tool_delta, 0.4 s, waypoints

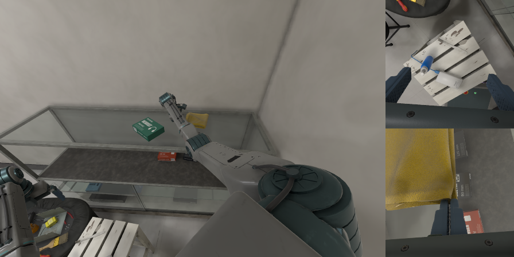R -67 554 768, 39 89 21, -19 31 -93, 2. L -624 627 251, 0 100 0, 75 0 67, 110. Camera 1617, 0 62 78, 100 0 0

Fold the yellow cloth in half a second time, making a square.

R499500499500500500511 L500500500500500500500
